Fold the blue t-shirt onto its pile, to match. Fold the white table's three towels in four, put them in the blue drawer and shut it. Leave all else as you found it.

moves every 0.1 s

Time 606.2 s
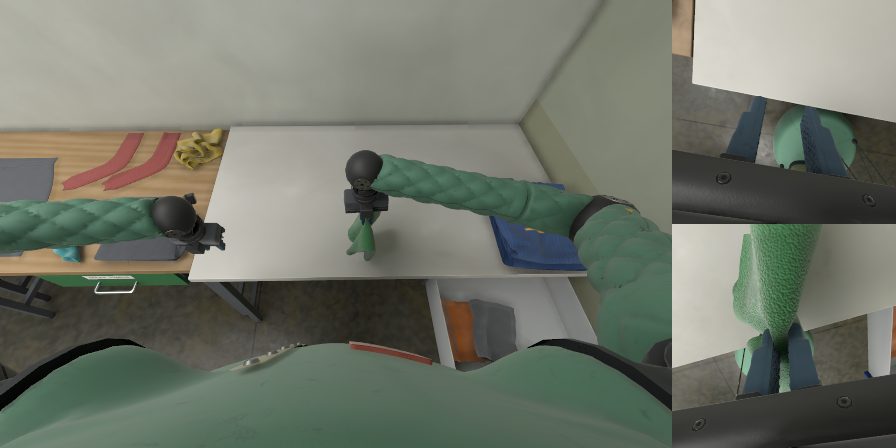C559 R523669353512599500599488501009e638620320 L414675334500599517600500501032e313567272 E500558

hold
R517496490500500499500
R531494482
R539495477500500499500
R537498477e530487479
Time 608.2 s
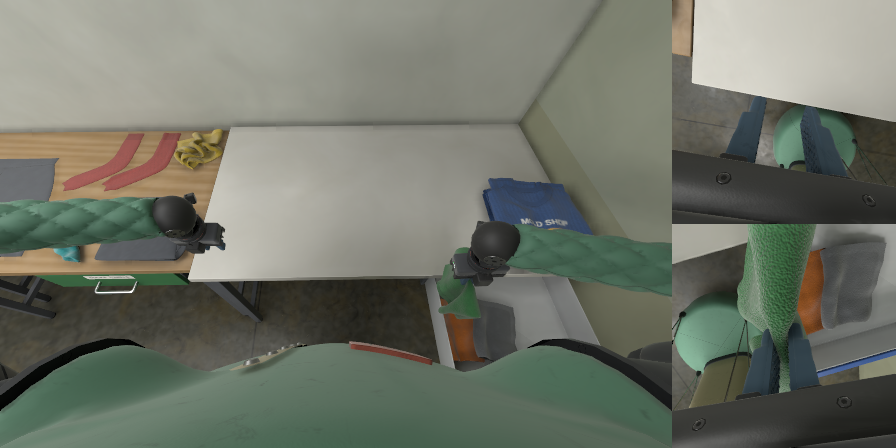C558 R588675309514599500599486501009e689583262 L414675334500599517600500501032e312567273 E500558

R534510477
R535512478
R534512480
R535513483
R535514485
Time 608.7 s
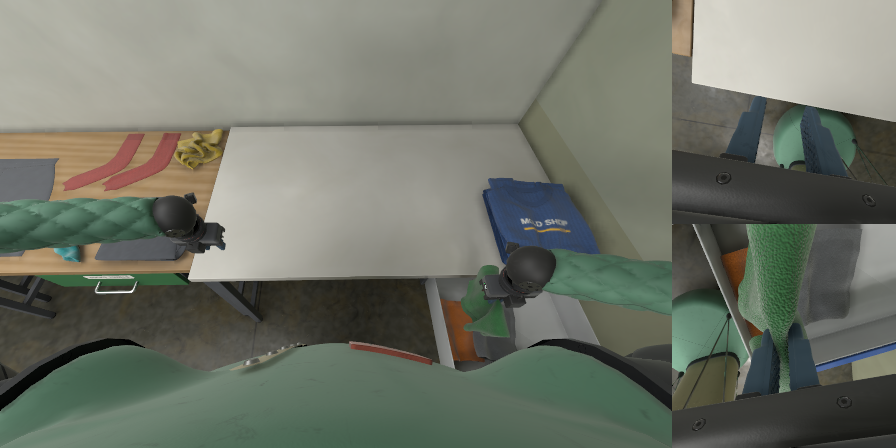C558 R607682299514599500599486501009e695567247 L414675335500599517600500501032e312567274 E500558

R535517487
R535520488
R533523490
R531526492
R529527493
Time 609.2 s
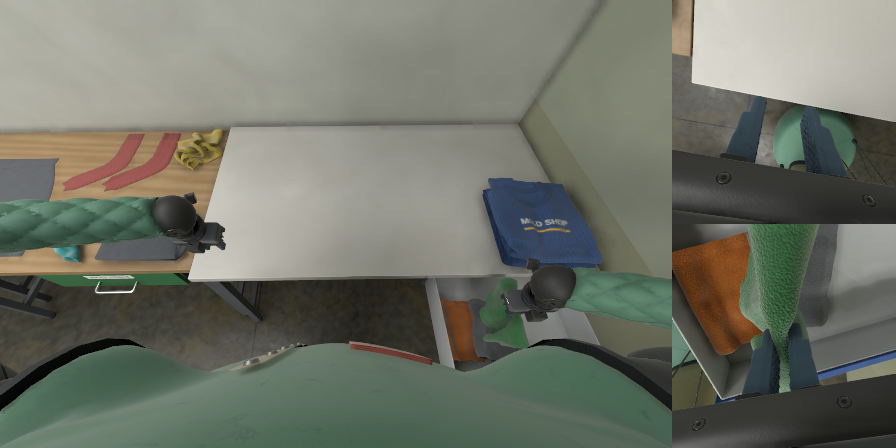C558 R624695295514599500599486501009e696559241 L414675335500599517600500501032e312567274 E500558

R528527494
R523523496
R516516498
R508508498
R502501498
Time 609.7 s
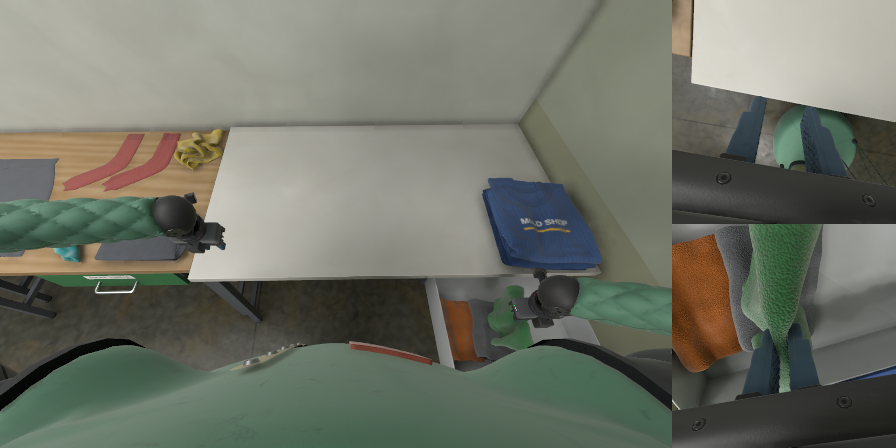C558 R633704293514599500599486501009e696560240 L414675335500599517600500501032e312567274 E500558

hold
hold
hold
hold
R498498499
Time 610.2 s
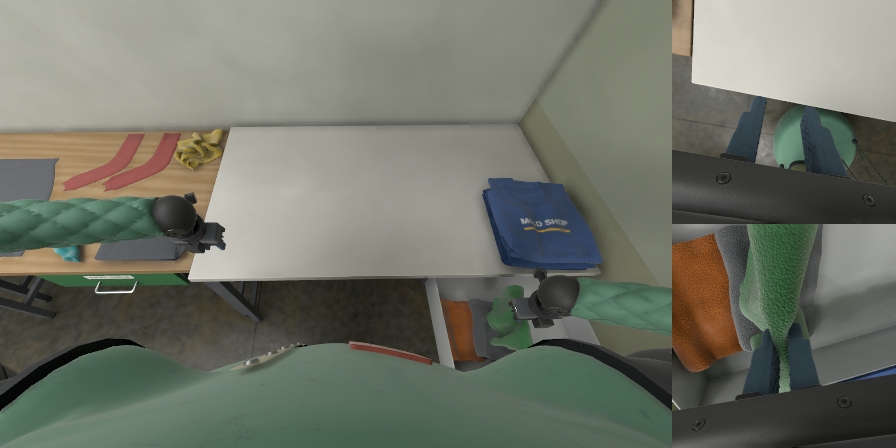C558 R633704293514599500599486501009e696560240 L414675335500599517600500501032e312567274 E500558

hold
hold
hold
hold
hold
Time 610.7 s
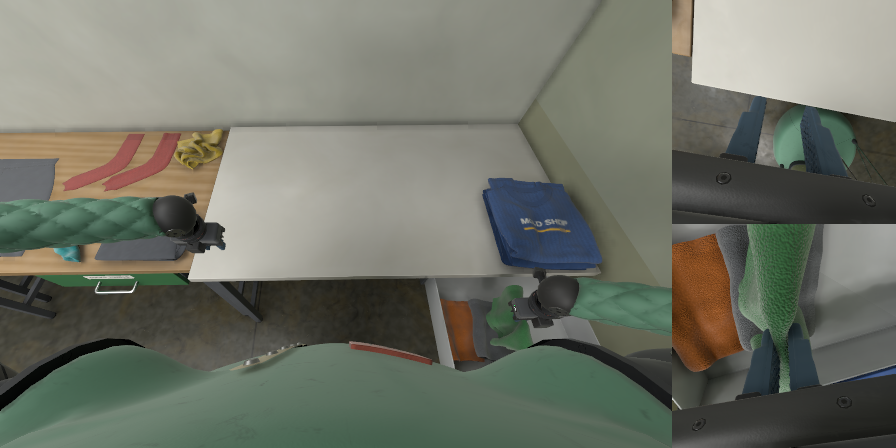C558 R633704293514599500599486501009e696560240 L414675335500599517600500501032e312567274 E500558

hold
hold
hold
hold
hold
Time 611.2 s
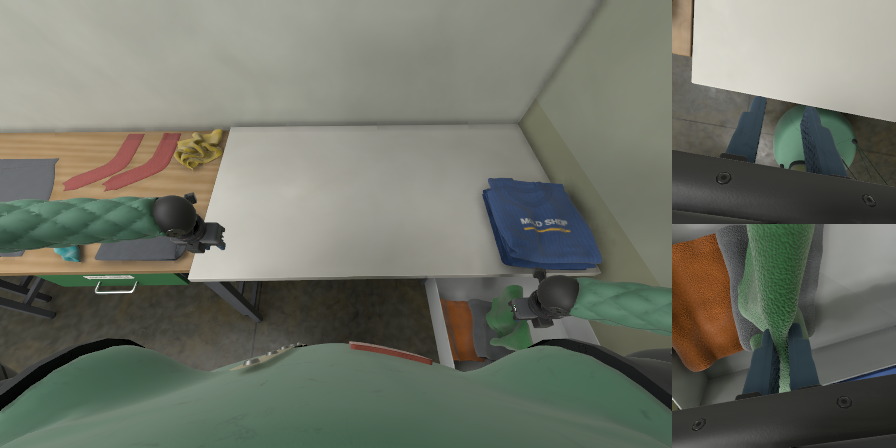C558 R633704293514599500599486501009e696560240 L414675335500599517600500501032e312567274 E500558

R503502499501500500500
R507505499501500502500
R512508499500500503500
R516510499500500504500
R517512500500500504500
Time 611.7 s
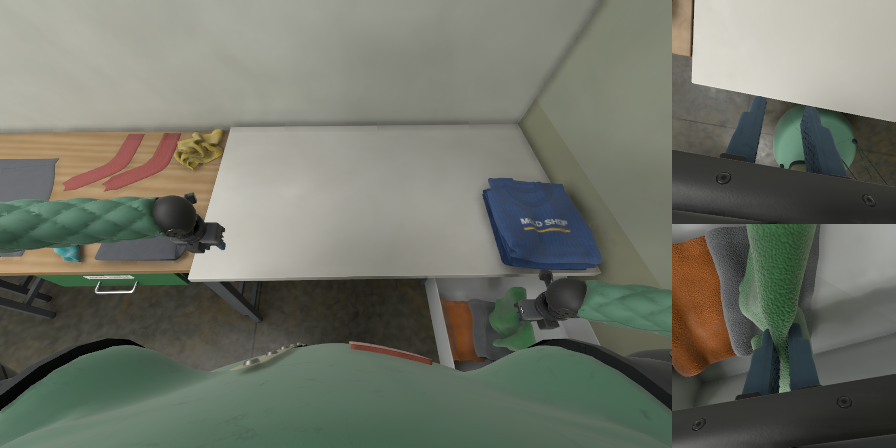C558 R639709293509600500600491501009e696559240 L414675335500599517600500501032e312567274 E500558

R517512500501500504500
R517511500501500504500
R518511499501500505500
R517511499500500505500
R517512499500500505500
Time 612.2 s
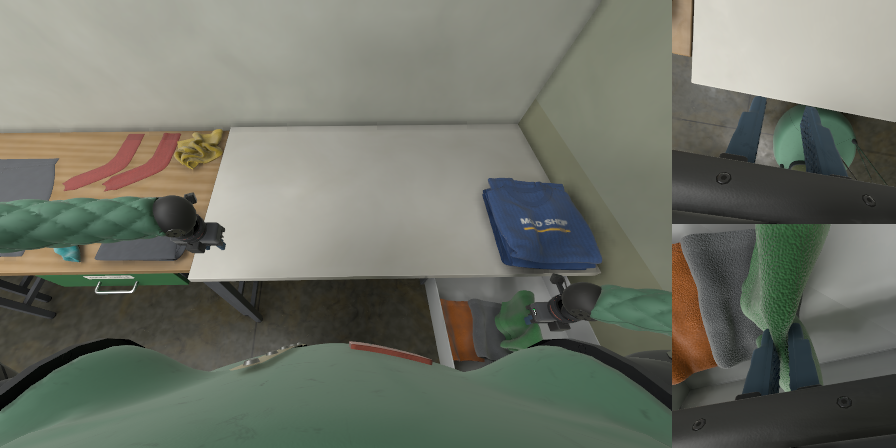C558 R648715294500600500600500501009e696557239 L414675335500599517600500501032e312567274 E500558

R517512499500500505500
R517511499500500505500
R517511500500500505500
R517511500500500505500
R517511499501500505500
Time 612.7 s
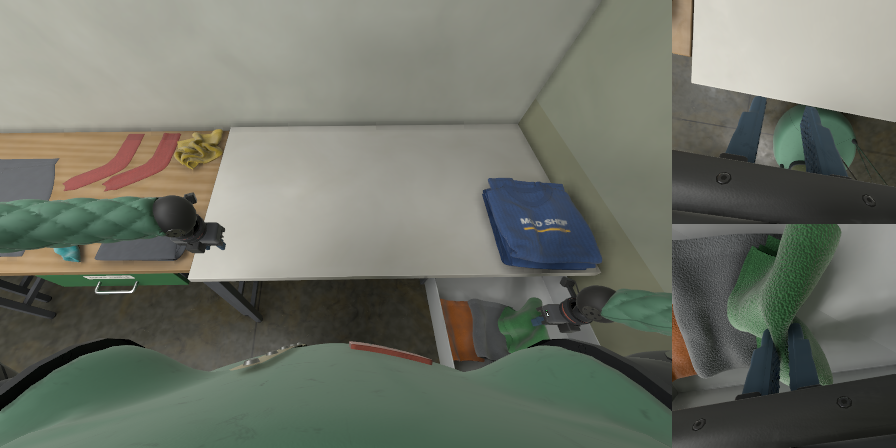C558 R657722294491600500600509501009e696559239 L414675335500599517600500501032e312567274 E500558

R517511499501500504500
R517511499500500503500
R518511499500500503500
R519510498
R519511499
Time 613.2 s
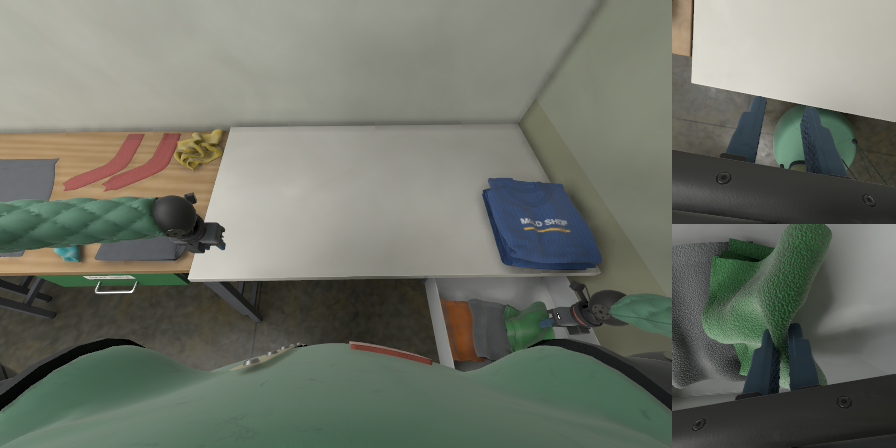C558 R667729294486599501599514501009e696562240 L414675335500599517600500501032e311567274 E500558

R518511499
R517510499
R515508499
R510505499
R505502499
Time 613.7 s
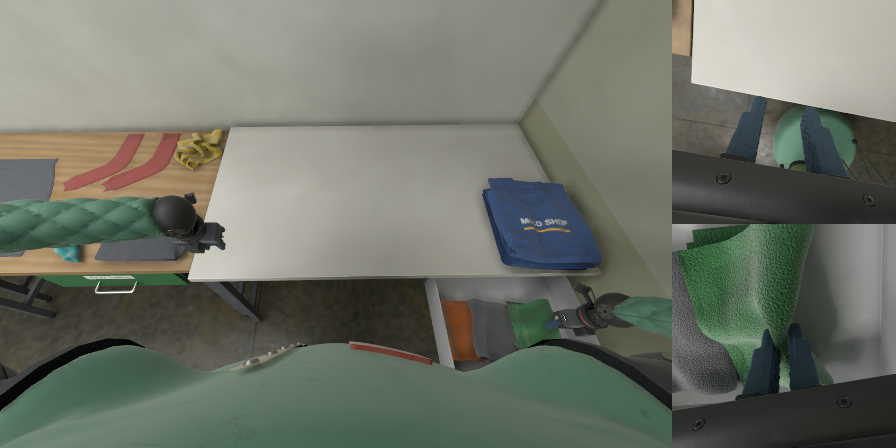C558 R675734294486599501599514501009e695565241 L414675335500599517600500501032e311567274 E500558

hold
hold
hold
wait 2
R501500500500500499500
R504503500500500498500
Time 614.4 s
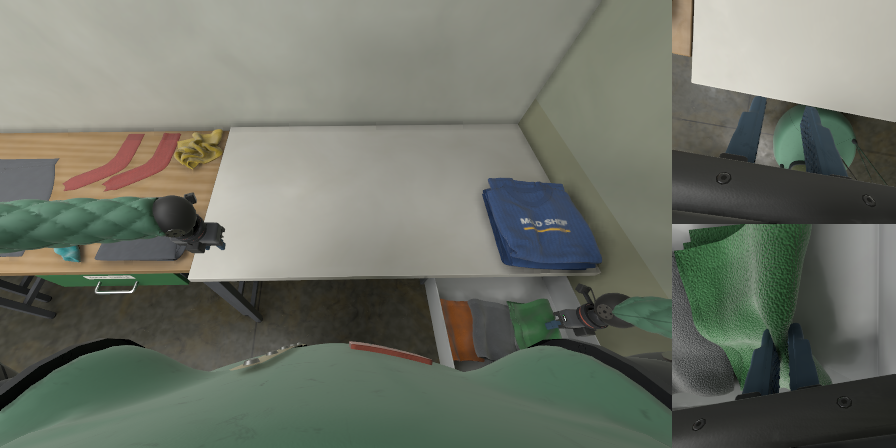C558 R676735294487599501599513501009e695566241 L414675335500599517600500501032e311567274 E500558

R507506499499500497500
R509508499499500496500
R510508499500500496500e498509508
R512507499500500495500
R513505500500500495500
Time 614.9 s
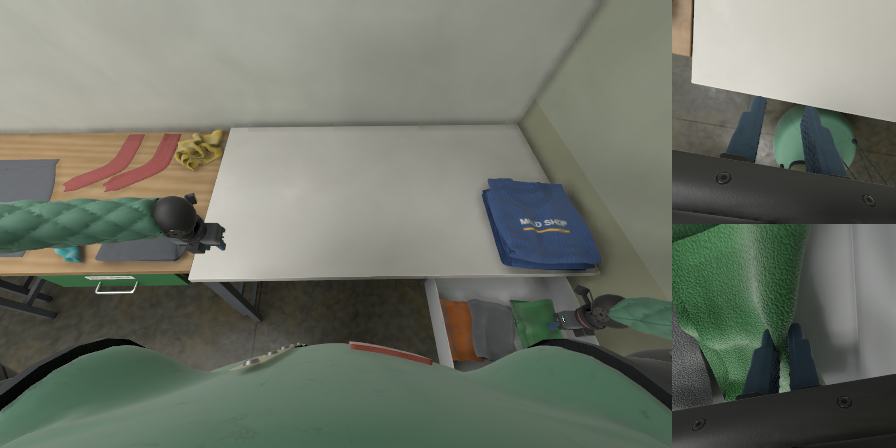C558 R681740294494600500600506501009e694570244 L414675335500599517600500501032e311568274 E500558

R513505498500500496500
R514503499500500496500
R513502499500500497500
R511502500500500497500
R509500500
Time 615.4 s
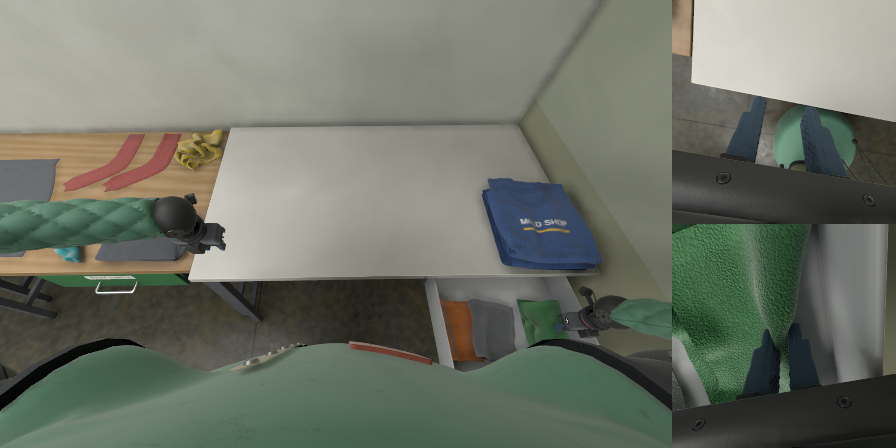C558 R688743294499600500600501501009e694572244 L414675335500599517600500501032e311568274 E500558

R504499499500500498500
hold
hold
hold
R497498499501500500513
R495499500
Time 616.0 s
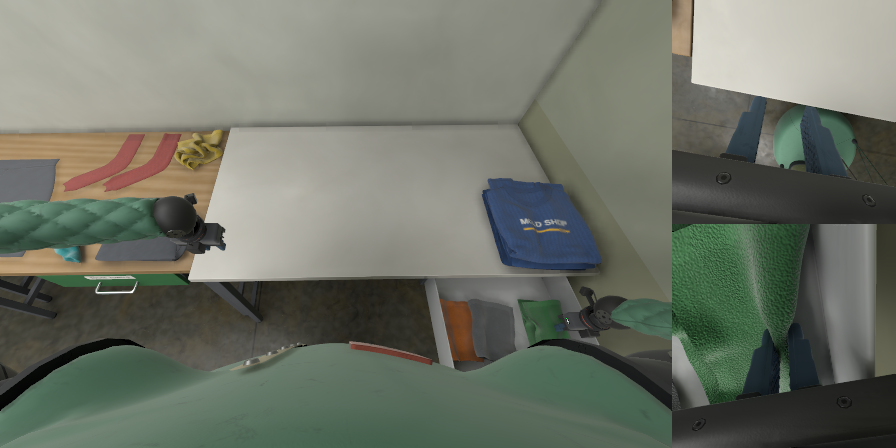C558 R688743294500600500600500501018e694572244 L414675335500599517600500501032e311568274 E500558

hold
hold
R499498499
hold
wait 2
R500492499
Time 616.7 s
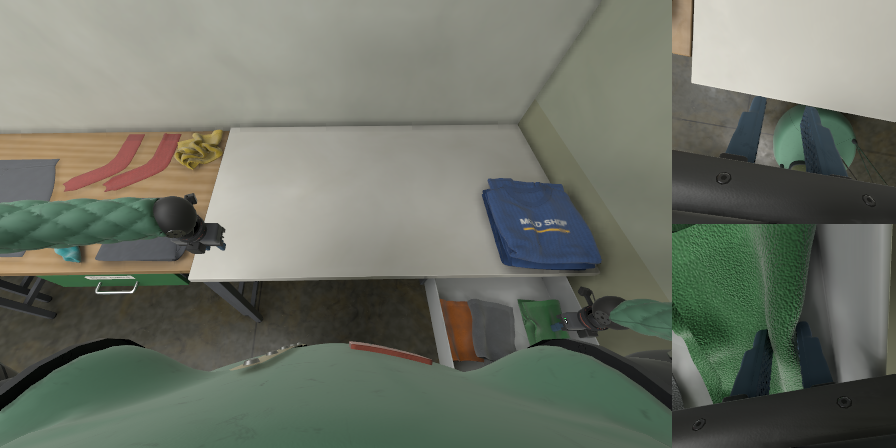C558 R688743294500600500600500501022e694572244 L414675335500599517600500501032e311568274 E500558

R500486499500500499500
R501478499500500498500
R499473499500500497504
R498471500500500496500
R494472503500500494508
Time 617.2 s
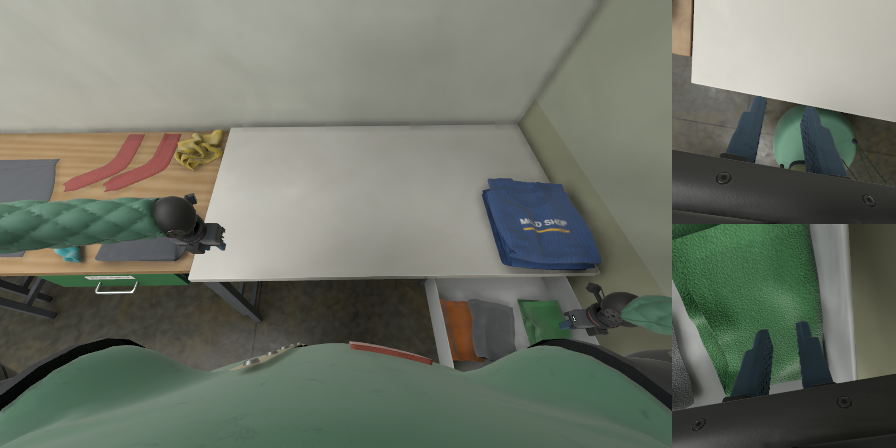C558 R688732294504600500600496501026e695563241 L413675335500599517600500501032e311568274 E500558

R489476506500500493500
R482481509500499492505
R479488510500500492500
R478492511500500491506
R477497511500500490500
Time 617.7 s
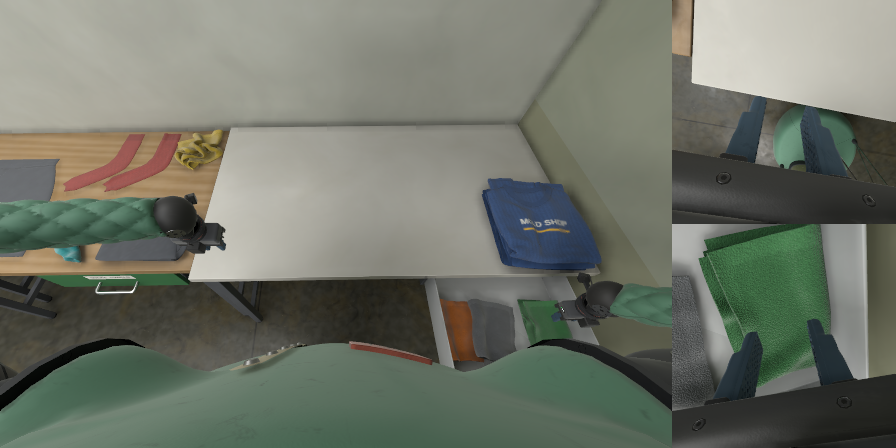C558 R680724299518598500598482501041e696561241 L414675335500599517600500501032e312568274 E500558

R476500511500500489506
R475504510500500489500
R478505509500500490500
R482506507500500493500
R487505504500500495500
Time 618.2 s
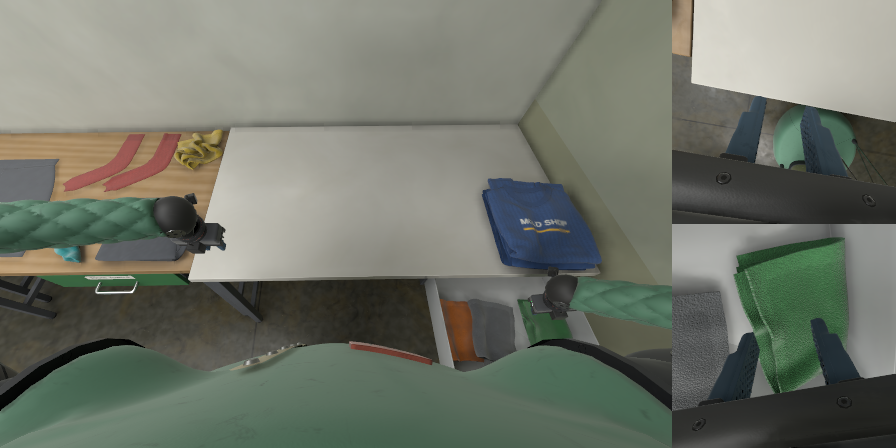C558 R668727304535594500594465501047e694572246 L414675334500599517600500501032e312568274 E500558

R493502501
R497500500500500499503
hold
hold
hold
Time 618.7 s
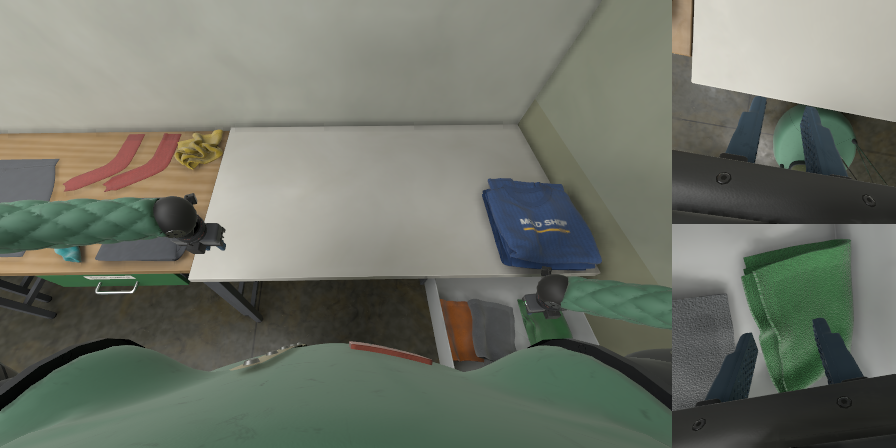C558 R667728305537593500593463501050e693575247 L414675334500599517600500501032e312568274 E500558

hold
R502502500500500499505
R505506501500500499519
R507511502501500498500
R509514503501500497511e497513509
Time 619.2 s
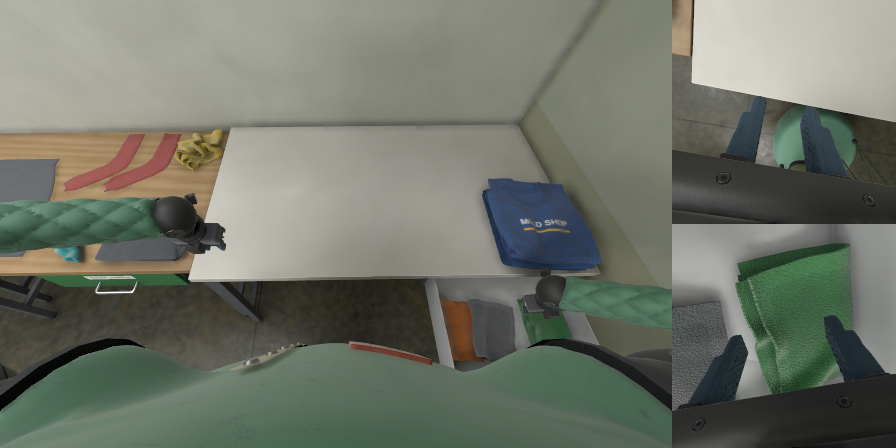C558 R669732305539592501592461501079e693577248 L414675334500599517600500501032e312568274 E500558

R507517502500500497500e495518512
R505518502500500497500
R501519499
R499519499
R500515499
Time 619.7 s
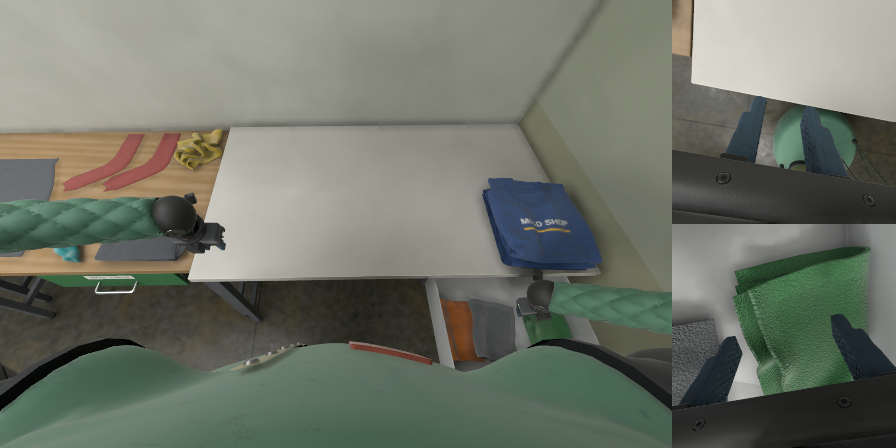C558 R671742306542591500591458501080e690585252 L414675334500599517600500501032e312567274 E500558

R499511500
hold
R499500499
hold
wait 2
R500500499
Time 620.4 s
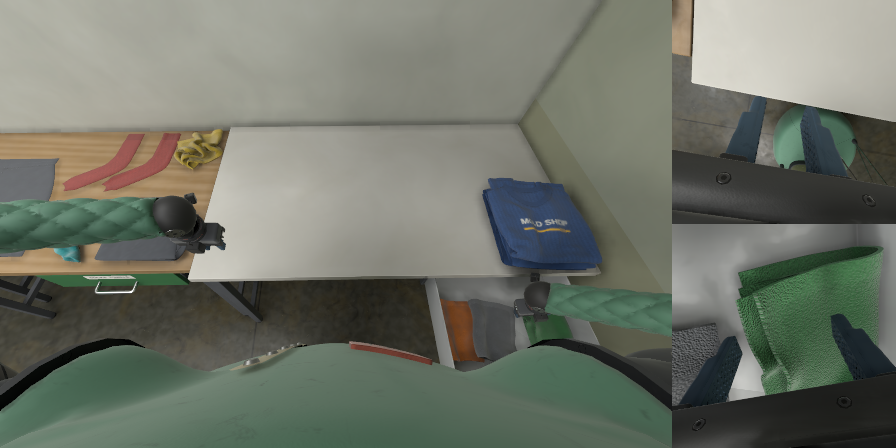C558 R671744306542591501591458501080e690587253 L414675334500599517600500501032e312567274 E500558

R500501499
R499502499
R499502500
R499502500
R499498499
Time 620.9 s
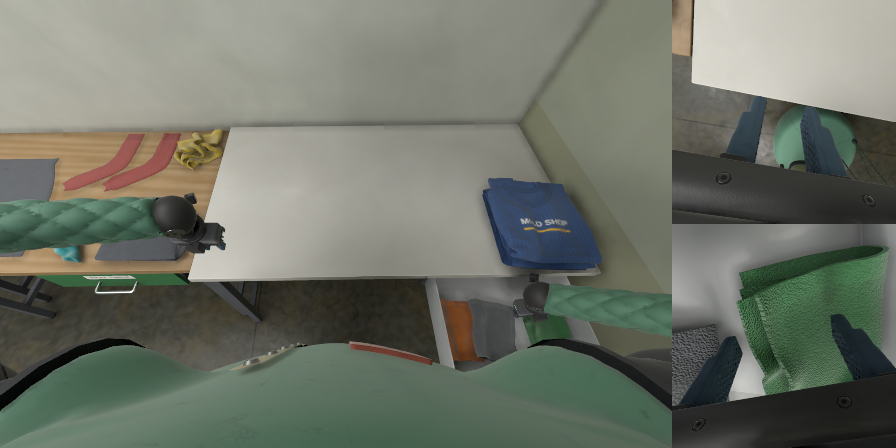C558 R671745306542591500591458501080e689588253 L414675334500599517600500501032e312567274 E500558

hold
hold
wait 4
R498498499
R497499500
R494499500
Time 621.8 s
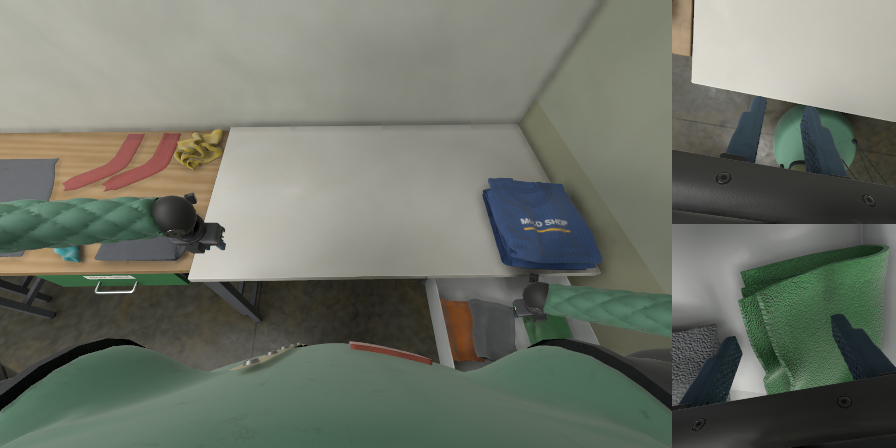C558 R671745306542591501591458501080e689589253 L414675334500599517600500501032e312567274 E500558

R493498500
R492498500
R492498499
R492499499
R493499500
